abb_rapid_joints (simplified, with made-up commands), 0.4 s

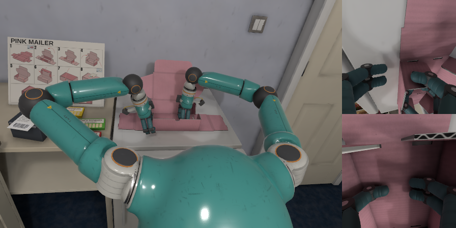R joints 123 48 -75 87 -78 87 69, 544 -28 3, -4 12 -99, -100 4 5, 33, tips 0 -25 129, 12 24 130, -12 25 131. L joints 118 81 -70 126 -80 68 69, 470 116 37, 19 -35 -92, 97 -4 22, 39, tips 0 29 129, 12 -27 130, -12 -28 130. Torso joints 320. Base. Camera -311 214 627, 81 -18 -55, -15 -98 11
T_ROB_R: MoveAbsJ [122.9,47.8,-74.8,86.8,-77.7,87.4,69.1], v10, fine, tool0;
T_ROB_R: g_MoveTo 32.9;
T_ROB_R: Set_thumb [0.0,-25.4,129.1];
T_ROB_R: Set_index [11.5,24.4,130.3];
T_ROB_R: Set_middle [-11.5,24.6,130.9];
T_ROB_L: MoveAbsJ [118.5,81.1,-70.1,125.5,-80.2,68.0,68.7], v10, fine, tool0;
T_ROB_L: g_MoveTo 39.3;
T_ROB_L: Set_thumb [0.0,28.5,129.2];
T_ROB_L: Set_index [11.5,-27.4,130.3];
T_ROB_L: Set_middle [-11.5,-28.4,130.2];
Set_torso [320.1];
Set_base [0.0,0.0,0.0];

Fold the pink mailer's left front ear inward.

T_ROB_R: MoveAbsJ [122.1,47.8,-75.1,87.1,-77.9,86.7,69.1], v20, fine, tool0;
T_ROB_R: g_MoveTo 40.3;
T_ROB_R: Set_thumb [0.0,-28.4,131.5];
T_ROB_R: Set_index [11.5,33.3,135.3];
T_ROB_R: Set_middle [-11.5,24.5,131.4];
T_ROB_L: MoveAbsJ [118.4,80.0,-70.2,124.6,-80.2,67.9,69.4], v20, fine, tool0;
T_ROB_L: g_MoveTo 31.1;
T_ROB_L: Set_thumb [0.0,24.5,128.9];
T_ROB_L: Set_index [11.5,-22.4,130.3];
T_ROB_L: Set_middle [-11.5,-23.4,130.2];
